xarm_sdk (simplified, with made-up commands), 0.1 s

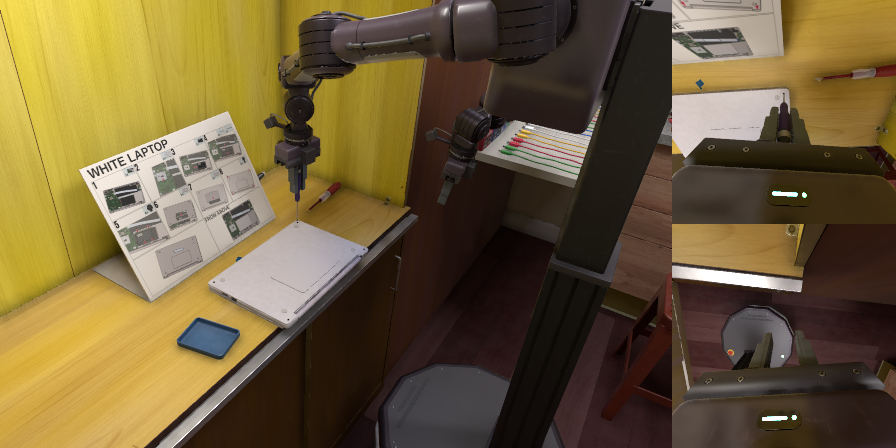R 254 -182 842, 17 3 -99, 16 -99 0, 32. L 549 74 886, 0 0 -100, -17 -99 0, 15. Base. Camera -105 1006 1501, 42 -73 -54, -85 -53 5
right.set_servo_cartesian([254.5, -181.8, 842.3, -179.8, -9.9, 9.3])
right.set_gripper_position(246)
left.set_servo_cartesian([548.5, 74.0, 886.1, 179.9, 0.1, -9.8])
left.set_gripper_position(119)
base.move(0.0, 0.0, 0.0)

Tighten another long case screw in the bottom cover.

right.set_servo_cartesian([254.5, -181.9, 842.3, -179.9, -9.9, 9.3])
left.set_servo_cartesian([548.2, 74.7, 885.5, 180.0, 0.1, 15.5])
left.set_gripper_position(1)
base.move(0.0, 0.2, 0.0)
